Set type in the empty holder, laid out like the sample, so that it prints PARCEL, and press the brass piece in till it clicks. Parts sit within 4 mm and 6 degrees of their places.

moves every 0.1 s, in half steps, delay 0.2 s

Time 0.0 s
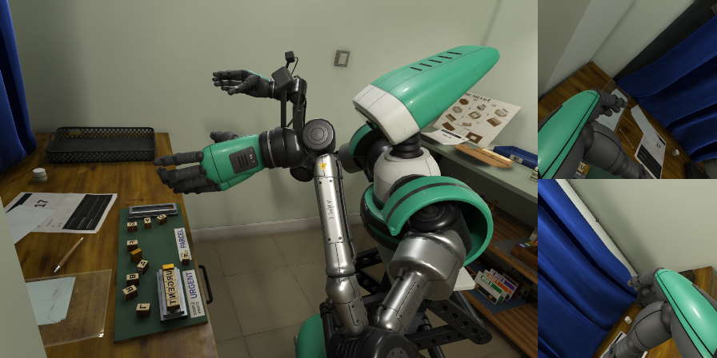C527 R476547493414519454450482585096t515488623i521606624m504606625r487607622l472604602e553620525 L478555377430526567562474574096t515512623i521394624m504394625r487393622l472396602e555604321

hold
Rm500498500
Ri498500500m500481499r500489501l500498501
Ri496500500m500456485r500458494l502476507
Ri495500500m502445462r502437467l506446496
Rm502460456r503450448l507439468
Ri498500500l505462455
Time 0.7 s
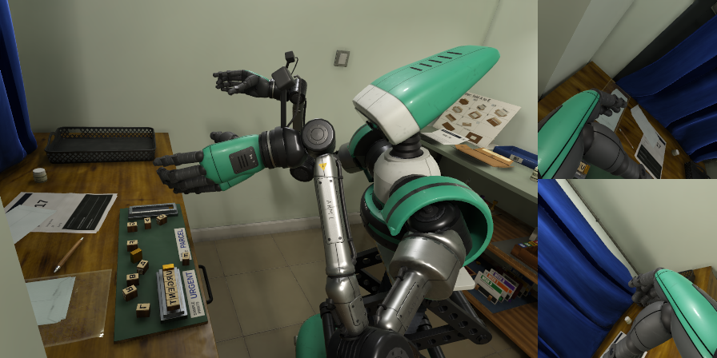C527 R476547493414519454450482585091t515488623i519605624m504583622r487589622l472597606e553620525 L478555377430526567562474574096t515512623i521394624m504394625r487393622l472396602e555604321

Rl501489465
Rm500499494l500500486
Rm500500495r500501495l501500495
R503492499l501501497e496500486 L503492499
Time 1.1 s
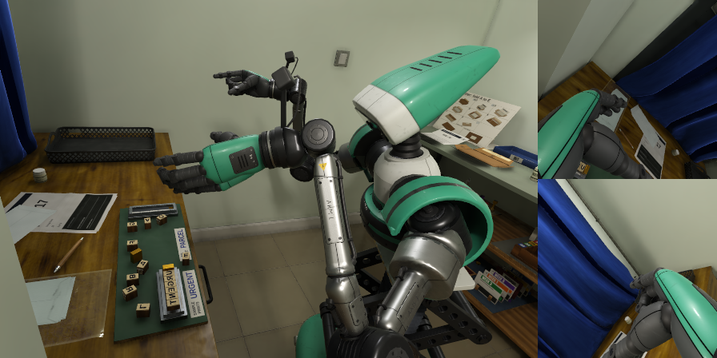C527 R476547493414519454450482585072t515488623i515605624m506543579r490540571l478538564e553620525 L478555377430526567562474574096t515512623i521394624m504394625r487393622l472396602e555604321

R504476500l500501497e494496466 L504476500e493494517
R507458500501500503500r500500499l500501499e499482451 L507458500501500503500e492486530
R507446500e500470444 L506448501e494476534
R504440500e498460443 L504442500e493464533
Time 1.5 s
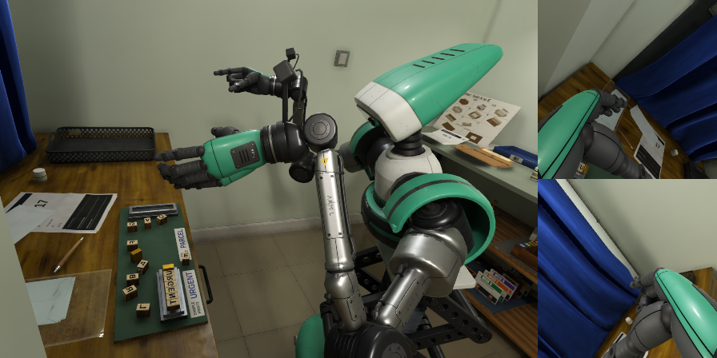C527 R477544493414519453450482585072t515488623i515605624m506544574r490541566l479539560e551619522 L479551377430526567562474574096t515512623i521394624m504394625r487393622l472396602e554603322

R502450501e504460454 L500450500e497464529
R497458501e510462462 L497458501e502466524
R497462501e515466467 L497464501e507468520
R500462500e513464466 L500462500e506468522
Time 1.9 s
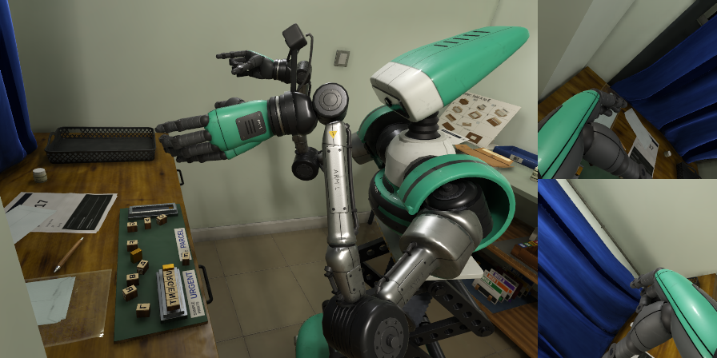C527 R478532493414518453450481585072t515488623i515606624m506544574r490540566l479539560e551611511 L480540377430525567562475574096t515512623i521394624m504394625r487393622l472396602e553596329

R500462500e512464463 L500462500498500499500e504470525
R497462501e511462458 L497462501e501470531
R495470501e514466455 L496470502e504476533
R496484500498500499500e517478454 L496484502501500498500e507488532
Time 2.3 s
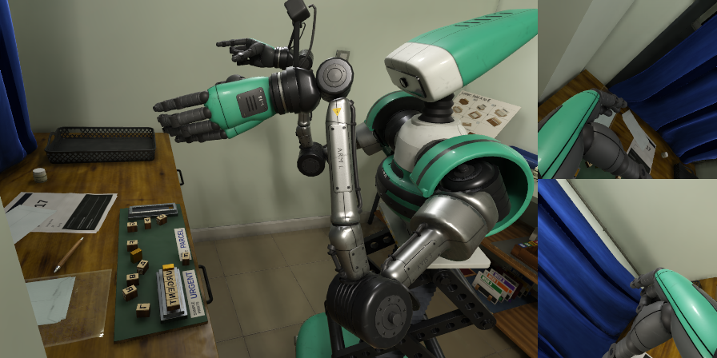C527 R477523493414518453450481585072t515488623i515606624m506544574r490540566l479539560e554603504 L479531377430526567562475574096t515512623i521394624m504394625r487393622l472396602e554589334

R497498501e509492464 L496498500e503502527
Re502500480 Le498506515
R497502501501502498500 L497502501
hold
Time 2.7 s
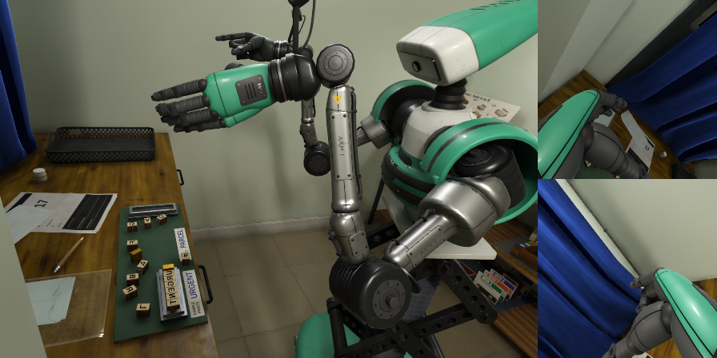C527 R477521493414519453450482585072t515488623i515606624m506544574r490540566l479539560e557599495 L479529377431526567562474574096t515512623i521394624m504394625r487393622l472396602e555587340

R501496498500500500500
B500499502
R503496499 B501496509
B504492520
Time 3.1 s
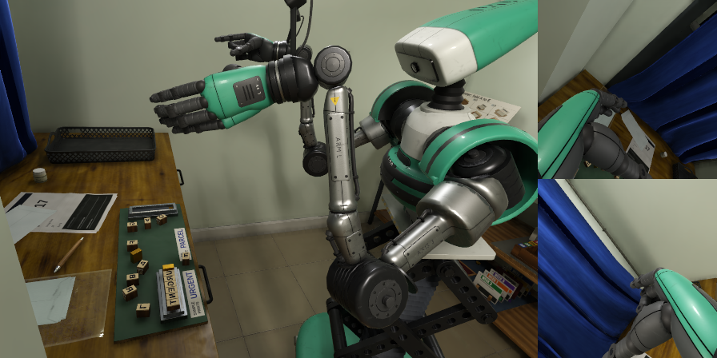C527 R476521493414519454450482585072t515488623i515606624m506544574r490540566l479539560e557599494 L478529377430526567562474574096t515512623i521394624m504394625r487393622l472396602e554587341

B506487532
B508482544
B510478554
B513475563
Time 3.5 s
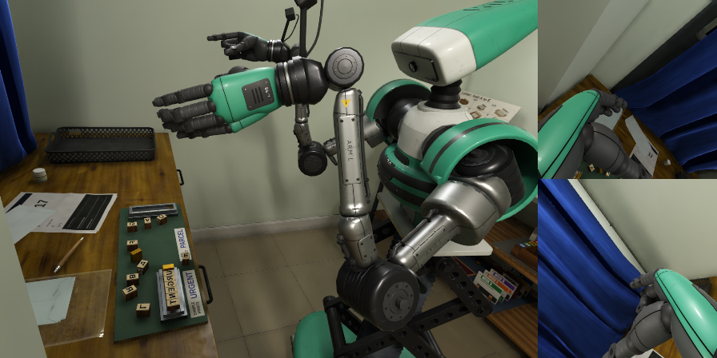C527 R471521486417519448444482581072t515488623i515606624m506544574r490540566l479539560e552599494 L481529371426526562556474578096t515512623i521394624m504394625r487393622l472396602e558587341

B514472569
B515470575
B516469578
B516469580
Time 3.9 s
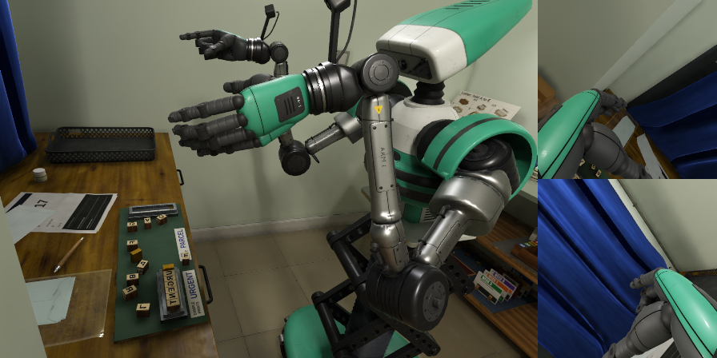C527 R458521468428519433430482569072t515488623i515606624m506544574r490540566l479539560e537599491 L489529356416526547541474588096t515512623i521394624m504394625r487393622l472396602e570587341

B516469579
B515470576
B514472572
B513474566
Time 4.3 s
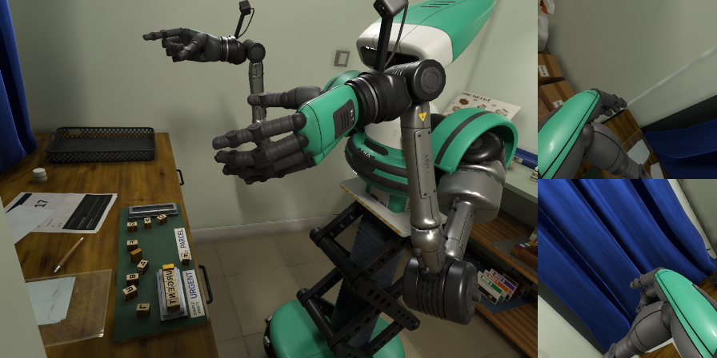C527 R446521442446519418416482551072t515488623i515606624m506544574r490540566l479539560e518599482 L503529341407526526519474595096t515512623i521394624m504394625r487393622l472396602e585587344

B511477557
B509481547
B507485537
B505490526
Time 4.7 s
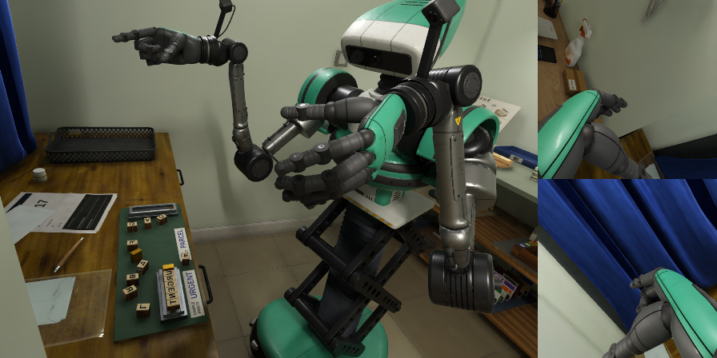C527 R442521422461519410409482536072t515488623i515606624m506544574r490540566l479539560e505599472 L515529332404526510503474597096t515512623i521394624m504394625r487393622l472396602e597587350

B502495513
hold
hold
hold
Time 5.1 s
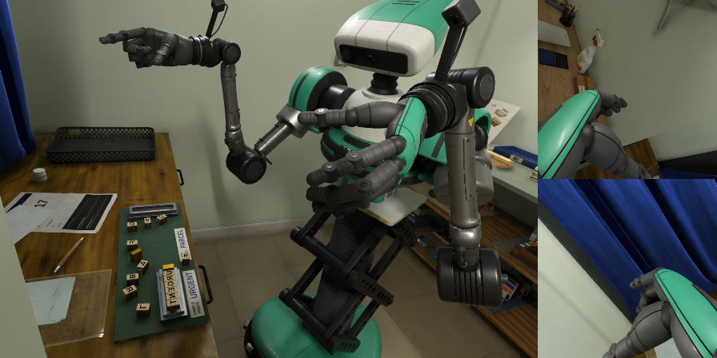C527 R441521412468519407406482529072t515488623i515606624m506544574r490540566l479539560e500599467 L521529328403526502495474596096t515512623i521394624m504394625r487393622l472396602e602587353

hold
hold
hold
hold
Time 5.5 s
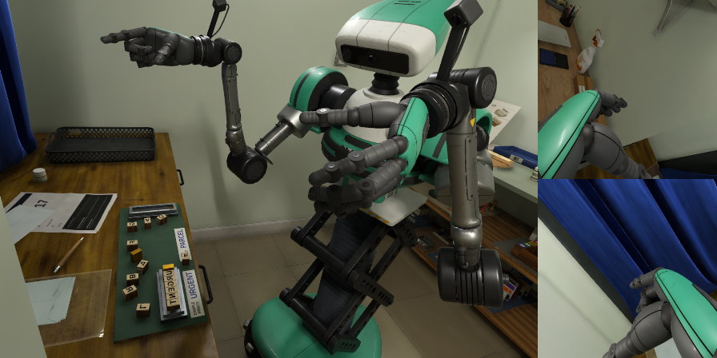C527 R442521412468519407406482529072t515488623i515606624m506544574r490540566l479539560e500599467 L522529328403526502495474596096t515512623i521394624m504394625r487393622l472396602e602587353

R502500497
R512504475504494500500t500506501i500495501e486496515
R526510448510488499500t500511501i500489501e469488530
R537518424514484499500t500512501i500488501e458478536
R544526408519480499500t500513500i500487500e467474520
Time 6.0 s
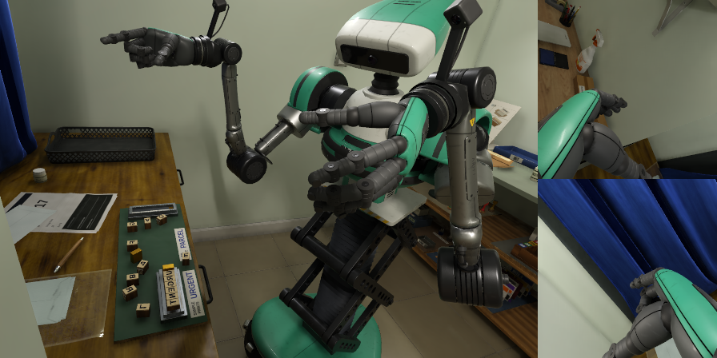C527 R442521411468519407406482528072t515488623i515605624m506544574r490540566l479539560e499598468 L522529328403526502495474597096t515512623i521394624m504394625r487393622l472396602e602587353

R551534400522478499500t500512500i500488500e479474500
R558542397524478498500t500507500r500500499l500500499e484472491
R558554400526478499500t501524498i501476498m501500498r500500497l500500498e492478482
R558560404529480498500t500504500i500496500m501500500r500499500l500500499e492476482
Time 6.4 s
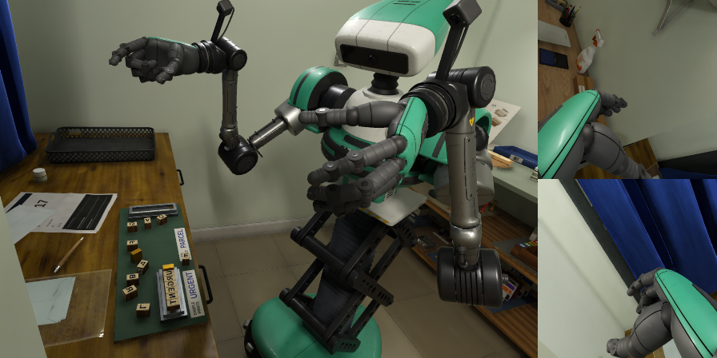C527 R452527392482532407403480512045t515506624i516587625m506544574r490540566l479539560e492593472 L522528328403526502495474597096t515512623i521394624m504394625r487393622l472396602e602587353

R557572410531482499500t499498500i499504500m500500501r500500501l500500501e492476482
R556578419532484500500l500500501e489472487
R554590427534486501500t500495500e492476486
R546596437536488502500i500502500e499482481
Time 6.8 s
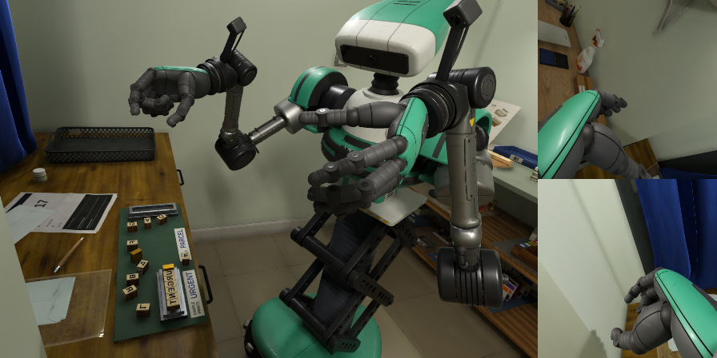C527 R465541372494551414402480494030t515515624i515577625m507544574r490540566l479539559e490588469 L522529328403526502495474596096t515512623i521394624m504394625r487393622l472396602e602587353

R540606447538490502500e498480483
R533612459538494502500e503486483
R521618473539498504500e510498483
R511622485540500507500e516508481
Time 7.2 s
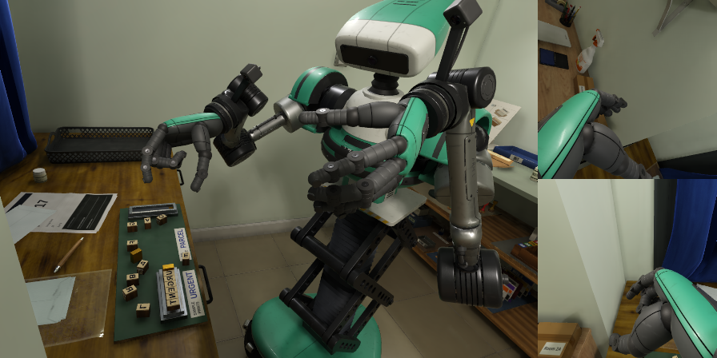C527 R475563358500572430404482481038t515511624i515583625m506544575r490540566l479539560e490584465 L522529328403526502495474596096t515512623i521394624m504394625r487393622l472396602e602587353

R497620498540504507500e514510487
R485620510539506509500e512510491
R473616523538510510500e509510496
R464610534538512510500
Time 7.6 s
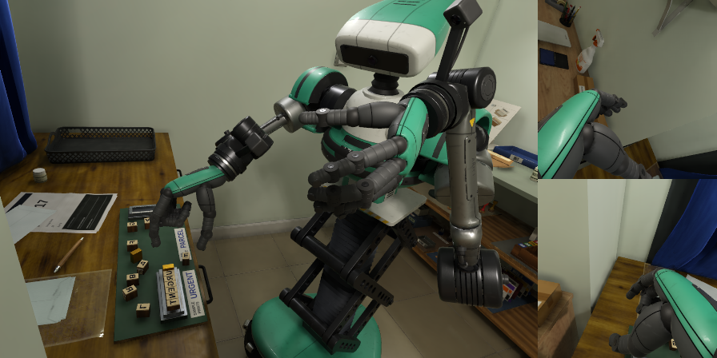C527 R478589355497589454404484476038t515511624i515583625m506544575r490540566l479539560e492585462 L522529328403526502495474596096t515512623i521394624m504394625r487393622l472396602e602587353

R455598541535514511500
R451586545532514512500
R453568542526512511500
R461550535520510509500
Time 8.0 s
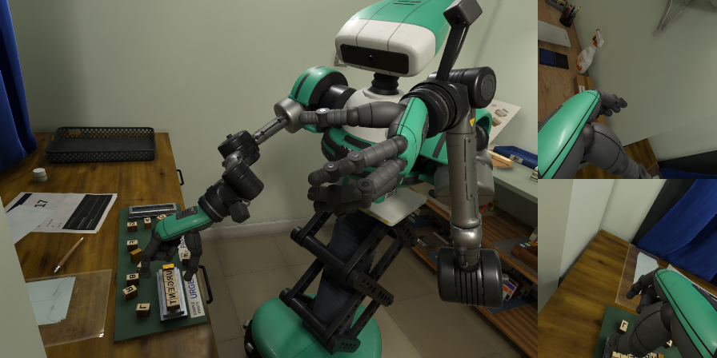C527 R470613363487597480404483480038t515511624i515583625m506544575r490540566l479539560e494587462 L522529328403526502495474596096t515512623i521394624m504394625r487393622l472396602e602587353

R478526522510506506500
hold
hold
R500498500
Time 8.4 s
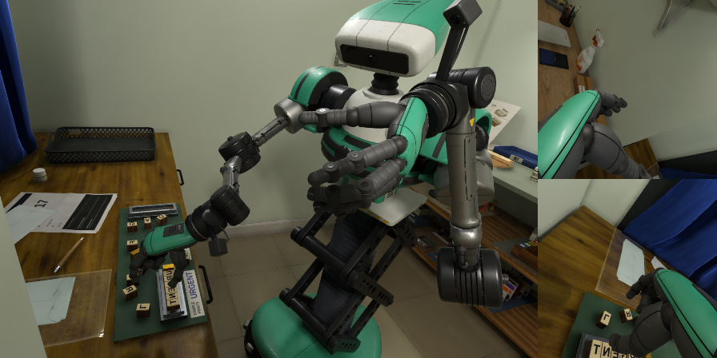C527 R461624371480598496404479484038t515511624i515583625m506544575r490540566l479539560e494589463 L522529328403526502495474596096t515512623i521394624m504394625r487393622l472396602e602587353

R497500501501500498500t500503500i500497500
R485512498503502488500t500506500i500495500
R472526496504502477500i500495500
R468542495503500474500t500504500i500495500
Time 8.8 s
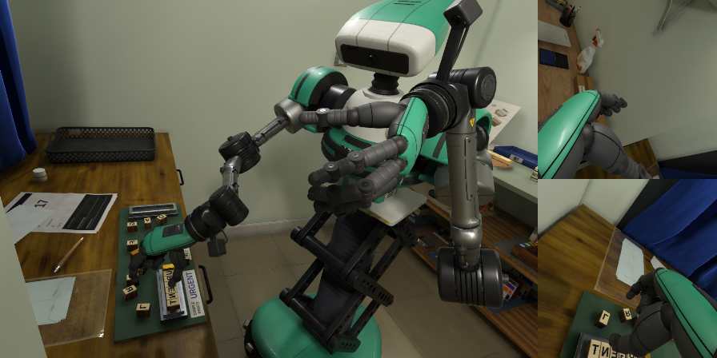C527 R461624371480598496403479484037t515511624i515582625m506544575r490540566l479539560e494589463 L522529328403526502495474596096t515512623i521394624m504394625r487393622l472396602e602587353

R470552496504500477500t500503500i500495500
R479554500502500485500t500503500i500495500
R491550499500500493500t500504500i500495500
R499542502t500504500i500496500e504504498
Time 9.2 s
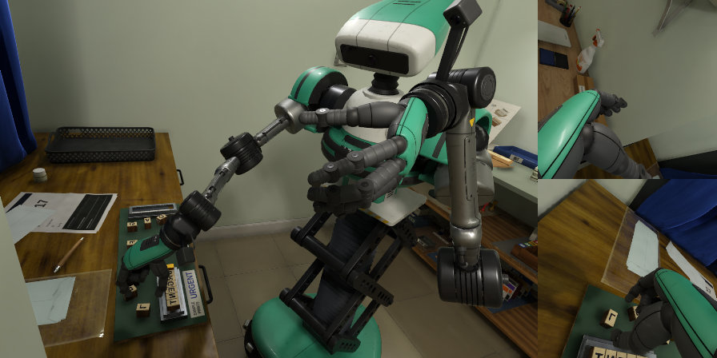C527 R455634370498600500401498484027t515517624i515575625m506544575r490540566l479539560e496587459 L522529328403526502495474596096t515512623i521394624m504394625r487393622l472396602e602587353

R502528501t500504500i500496500
R500512500500500500500t500504500i500496500
R500506500t500504500i500496500
R500500500t500504500i500496500
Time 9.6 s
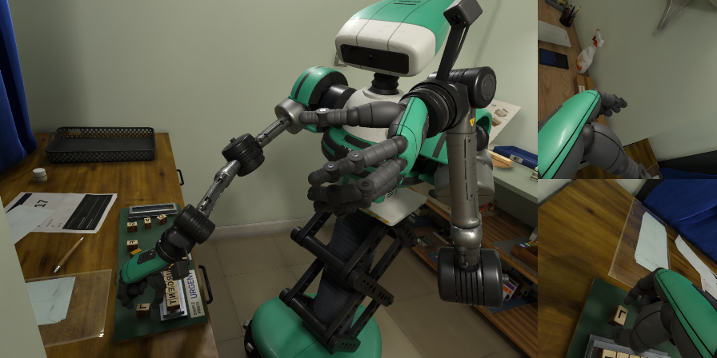C527 R455642370500600500401500484020t515522624i515570625m506544574r490540566l479539560e497588458 L522529328403526502495474596096t515512623i521394624m504394625r487393622l472396602e602587353

Rt500504500i500496500
Rt500504500i500495500
Rt500504500i500495500
R500490500t500502499i500498499
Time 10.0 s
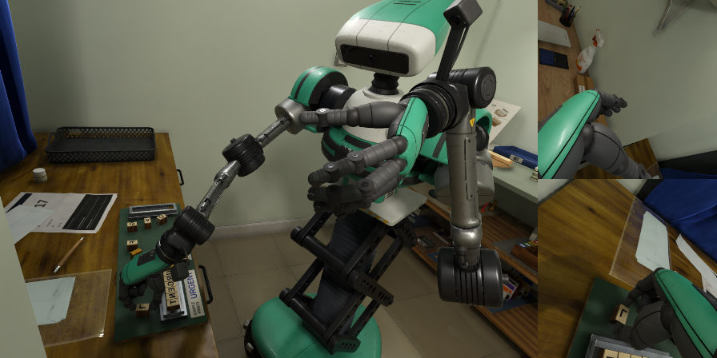C527 R455642370500600500401500484014t515526624i515566625m506544574r490540566l479539560e498588458 L522529328403526502495474596096t515512623i521394624m504394625r487393622l472396602e602587353

R500474500t500507498i501493498m500500498r500500498l500500499
R499458506500496500500t501513496i502488496m500500497r500500497l501500497
R494448518499490502500t501514496i502487496m500500497
R483450541496480502500i502487496m500500497r500500497l501501497
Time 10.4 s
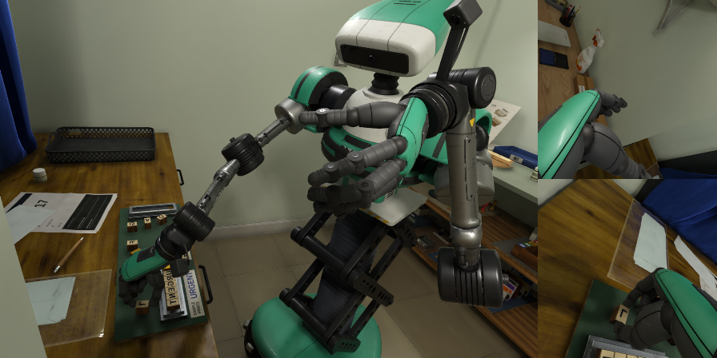C527 R455640370500600500401500484012t515527624i515565625m506544574r490540566l479539559e497587458 L522529328403526502495474596096t515512623i521394624m504394625r487393622l472396602e602587353

R473458570494464506500m500500497r500500497
R464470594492450514500t501513497m500500497r500500497l500500498
R462480610490440522500m500500497r500500497l500500498e456504676
R463488615488438528500e469484685
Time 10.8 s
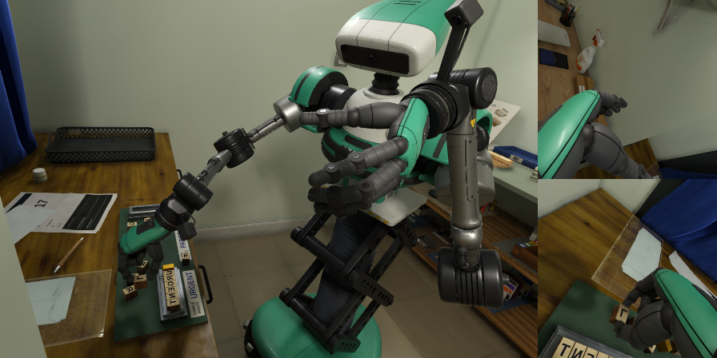C527 R450629381496600497406495465011t515528624i516564625m506544570r490540561l479540555e489589472 L522529328403526502495474596096t515512623i521394624m504394625r487393622l472396602e602587353

R462492617489438531500m500500497r500501497l500501498
R462496617496440528500
R460498616506440522500m500500497l500501498
R460502609515442514500m500500497r499501498
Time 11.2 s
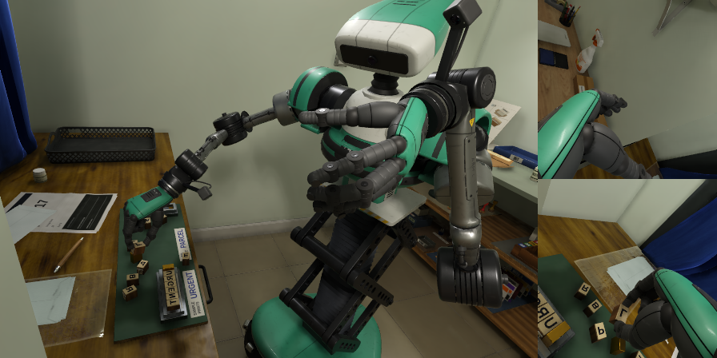C527 R441627404480597484433475430011t515528624i516564625m506544566r491541558l479540553e482587509 L522529328403526502495474597096t515512623i521394624m504394625r487393622l472396602e602587353

R458502596521448503500
R459502587525452496500
R458502584530452488500m500501499r500502499l500501499
R457504586535450483500
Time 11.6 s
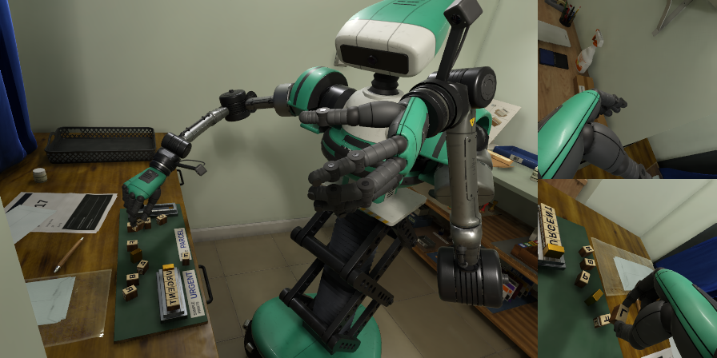C527 R433627426478597488468481407011t515528624i516564625m506544563r490542556l478541551e483572530 L522529328403526502495474597096t515512623i521394624m504394625r487393622l472396602e602587353

R458506589536446482500
R458510596536442482500
R462514593532444484500
R467518580525452489500
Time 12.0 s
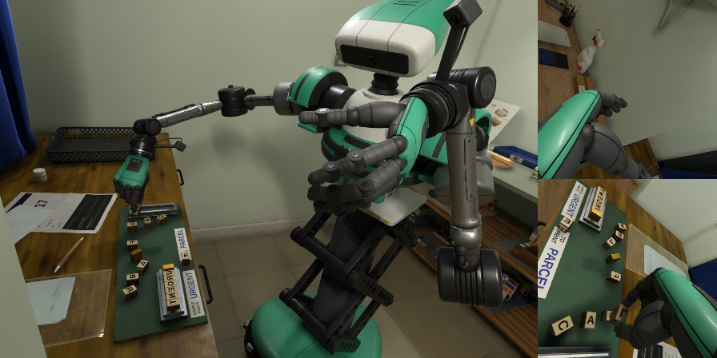C527 R424628445490599506504507400011t515528624i516564625m506545562r490543555l478542551e481568529 L522529328403526502495474597096t515512623i521394624m504394625r487393622l472396602e602587353

R478514554516468493500
R489506526
R498502508
R500500500502500501500
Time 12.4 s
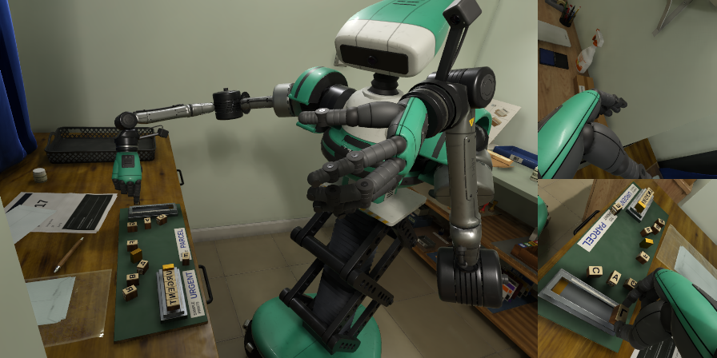C527 R419631460493598518534520408011t515528624i516564625m506545562r490543555l478542550e478570520 L522529328403526502495474596096t515512623i521394624m504394625r487393622l472396602e602587353

hold
R500506496502500501500
R499518490506504501500
R498524487508504502500
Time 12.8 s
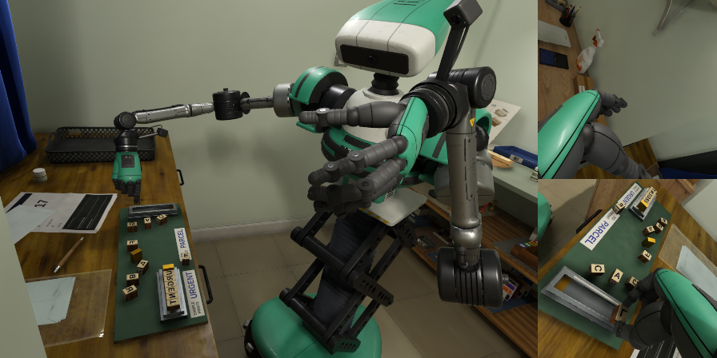C527 R418631460493598519534520408011t515528624i516564625m506545562r490543555l478542550e478570519 L522529328403526502495474597096t515512623i521394624m504394625r487393622l472396602e602587353

R498522492
R500516496
R501508498
R501504498494500499500
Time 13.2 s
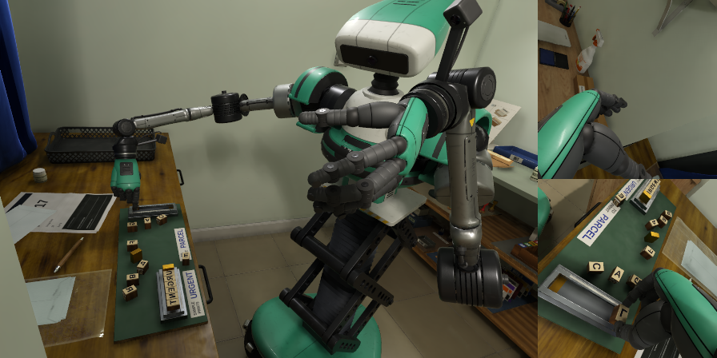C527 R418636458492597523532524409011t515528624i516564625m506545562r490543555l478542550e477571516 L522529328403526502495474596096t515512623i521394624m504394625r487393622l472396602e602587353

R499502502482500494500e502500508
R495504509476500490500
R492506509473500491500
R493508508477500491500
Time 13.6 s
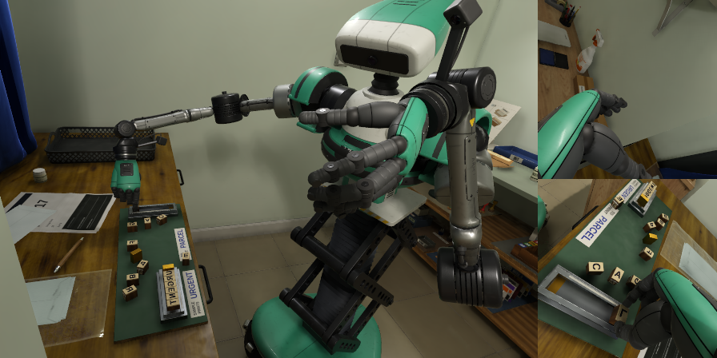C527 R418637458495599515533516407011t515528624i516564625m506545562r490543555l478542550e478572516 L522529328403526502495474597096t515512623i521394624m504394625r487393622l472396602e602587353

R494508506485500494500t502514496i501487496
R498508503492500498500
hold
hold
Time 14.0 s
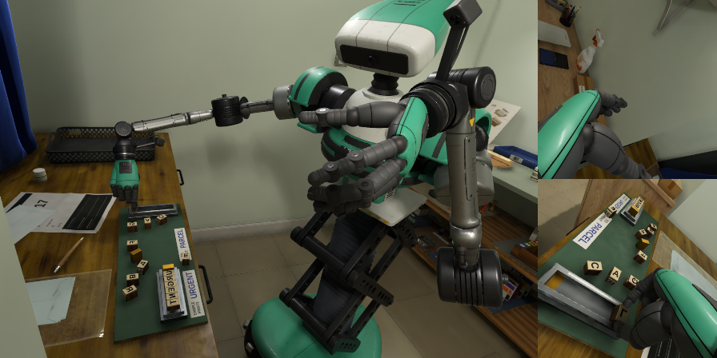C527 R417639459500600501533501406011t516528624i515564625m506545562r490543555l478542550e478574516 L522529328403526502495474596096t515512623i521394624m504394625r487393622l472396602e602587353

hold
R500498500t501510497i502490497
Rt500503499i500497499
R499496502t500499500i500501500
Rt500499500i500501500
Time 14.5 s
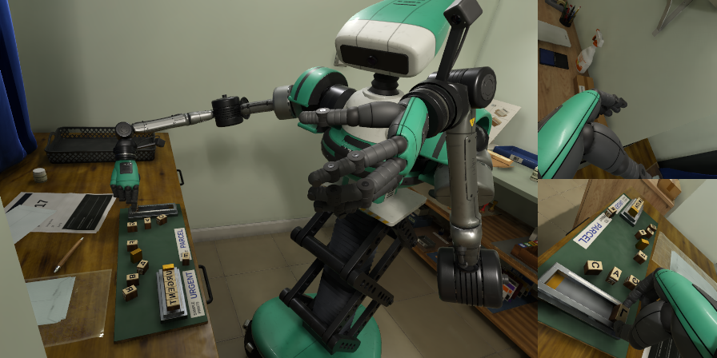C527 R417639459500600501533501406011t516528624i515564625m506545562r490543555l478542550e478574516 L522529328403526502495474597096t515512623i521394624m504394625r487393622l472396602e602587353

R500496500t500498500i500501500
R501494498t500498500i500502500
R505482496501500498500t500495500i500506500m500499502r500499501l500499501
R513470489499502497500t500489500i500511500m500499506r500499502l501497503
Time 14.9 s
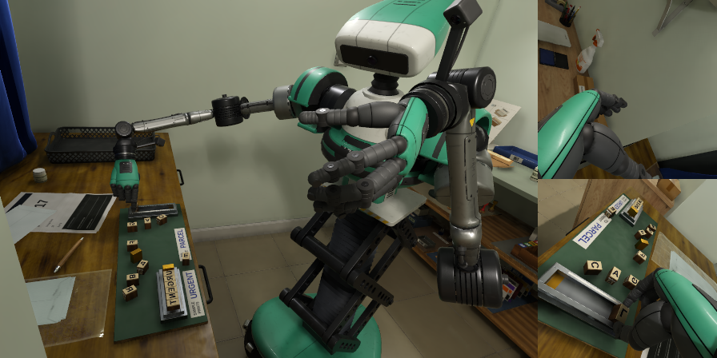C527 R417639460500600501533501406014t516527624i515566625m506545562r490543555l478542550e478574516 L522529328403526502495474596096t515512623i521394624m504394625r487393622l472396602e602587353

R530460471500504496500t499489500i500511500r500498506l500499504
R549460452501504494500m500500506r500499504l501498504
R566468434500504496500m500500506r500499506l501499506
R576482424500506496500m500500505r500499505e505492519
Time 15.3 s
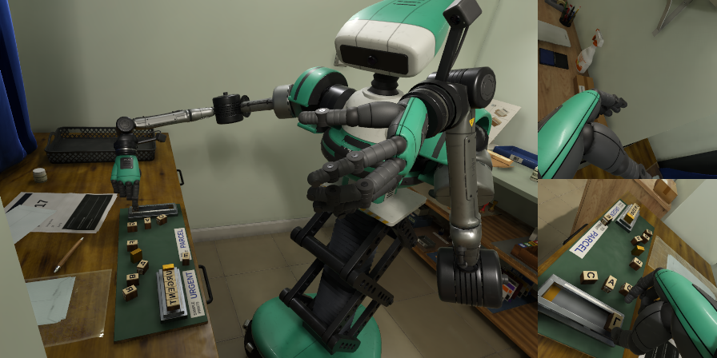C527 R420633457502600501532500405028t516517624i515576625m506544567r490542558l478540553e479572519 L522529328403526502495474597096t515512623i521394624m504394625r487393622l472396602e602587353

R582492418500508496500r500499504
R583494417500508493500m500500502r500500502
R583500417503506488500r500500501
R579502416504506481500
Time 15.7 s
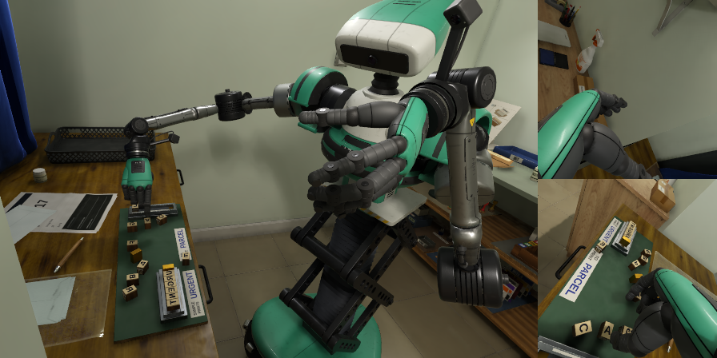C527 R433629443505600502529500404033t515514624i515579625m506544573r490540564l479539559e479571523 L522529328403526502495474596096t515512623i521394624m504394625r487393622l472396602e602587353

R576508417506506478500
R573512422507506476500e492516447
R564512433506506478500
R550512446503504483500
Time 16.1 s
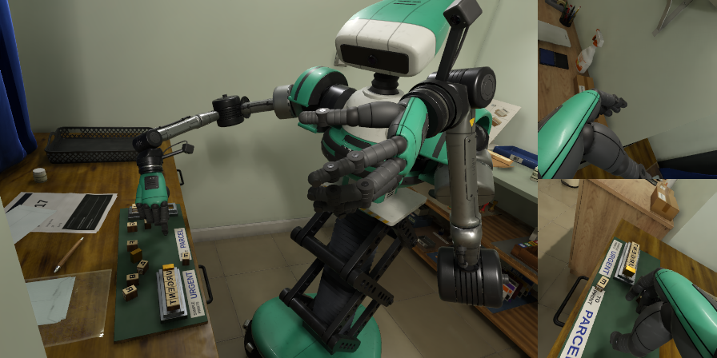C527 R453629424517598504523500403033t515513624i515579625m506544574r490540566l479539559e479575516 L522529328403526502495474596096t515512623i521394624m504394625r487393622l472396602e602587353

R529508470502502489500
hold
R500500500
hold
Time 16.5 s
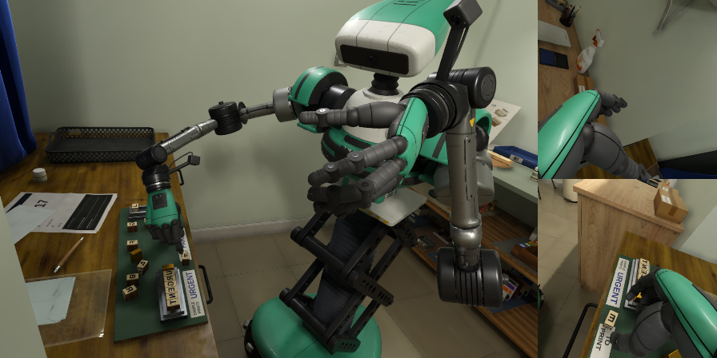C527 R464632412530595507521501402033t515513624i515579625m506544574r490540566l479539559e478578507 L522529328403526502495474596096t515512623i521394624m504394625r487393622l472396602e602587353

R502502501t500503500i500497500
R506512501499502502500t500505500i500495500
R512526500i500495500
R512536500500502500500t500504500i500495500
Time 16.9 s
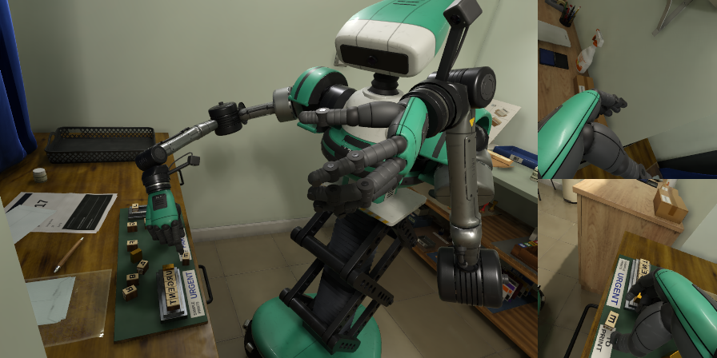C527 R464632412530595507521501402032t515514624i515579625m506544574r490540566l479539559e478578507 L522529328403526502495474597096t515512623i521394624m504394625r487393622l472396602e602587353

R509538501498502499500t500504500i500495500
R504534500i500495500
R500526500t500503500i500495500
R500514500t500504500i500495500
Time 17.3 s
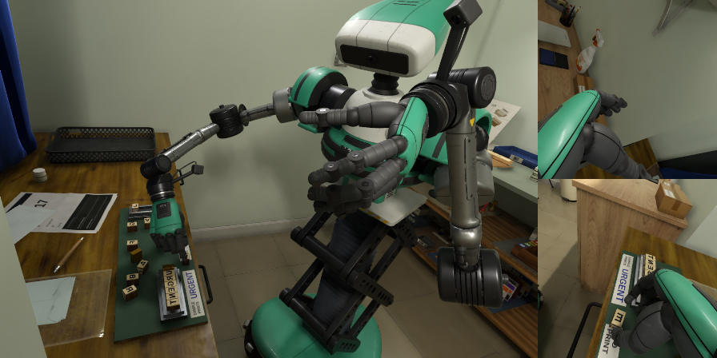C527 R466639412530595506519500402024t515519624i515572625m506544574r490540566l479539559e479581507 L522529328403526502495474596096t515512623i521394624m504394625r487393622l472396602e602587353

Ri500495500
Rt500504500i500495500
Rt500504500i500495500
Rt500504500i500495500
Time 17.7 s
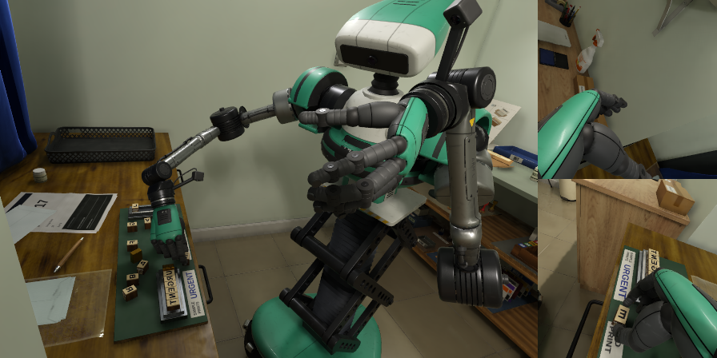C527 R466643412530595505519500402018t515523624i515567625m506544574r490540566l479539559e480582507 L522529328403526502495474596096t515512623i521394624m504394625r487393622l472396602e602587353

R500492500t500501500i500497499
R500478500t500507498i501492497m500500498r500500499l500500499
R498462503502504501500t501512497i502488496m500500497r500500497l500500497
R496452507502510501500t501515496i502488496m500500497l501500497
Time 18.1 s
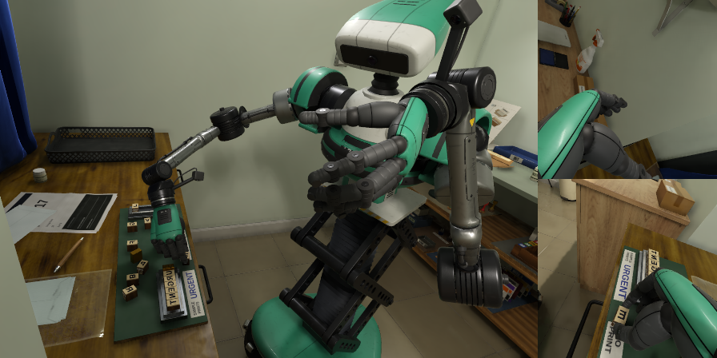C527 R466642412530595505519500402013t515525624i515563626m506544574r490540566l479539559e480582507 L522529328403526502495474596096t515512623i521394624m504394625r487393622l472396602e602587353

R489452515501522503500i502487496m500500497r500500497e496470539
R479458527500542507500m500500497r500500497l501501498e501462563
R471468538501560510500m500500497l500500498
R468478544501570514500m500500497r500500497l500500498
